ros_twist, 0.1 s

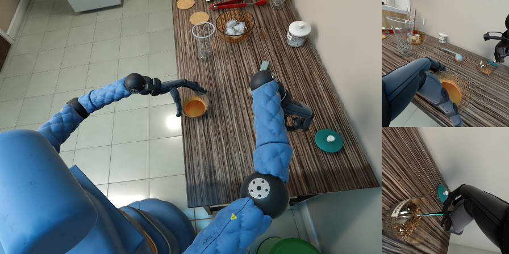R 735 -273 73, -31 -34 -89, 69 -72 3, 0, tips 16 37 107, 24 51 109, 6 44 65, -13 42 58. L 640 82 48, 0 -77 -64, -100 0 0, 96, tips 18 29 112, 29 -106 123, 6 -105 125, -17 -101 121. Camera 345 -272 741, 27 37 -89, 64 -76 -13

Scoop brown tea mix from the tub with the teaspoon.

right_twist: {linear: {x: 0.000, y: 0.000, z: 0.000}, angular: {x: 0.00, y: 0.00, z: 0.00}}
right_gripper: {position: 0.000}
right_thumb: {thumb_x: 0.000, thumb_y: 0.000, thumb_z: 0.000}
right_index: {index_x: 0.000, index_y: 0.000, index_z: 0.000}
right_middle: {middle_x: 0.000, middle_y: 0.000, middle_z: 0.000}
right_ring: {ring_x: 0.000, ring_y: 0.000, ring_z: 0.000}
left_twist: {linear: {x: 0.000, y: 0.000, z: 0.000}, angular: {x: 0.00, y: 0.00, z: 0.00}}
left_gripper: {position: 0.096}
left_thumb: {thumb_x: 0.000, thumb_y: 0.000, thumb_z: 0.000}
left_index: {index_x: 0.000, index_y: 0.000, index_z: 0.000}
left_middle: {middle_x: 0.000, middle_y: 0.000, middle_z: 0.000}
left_ring: {ring_x: 0.000, ring_y: 0.000, ring_z: 0.000}
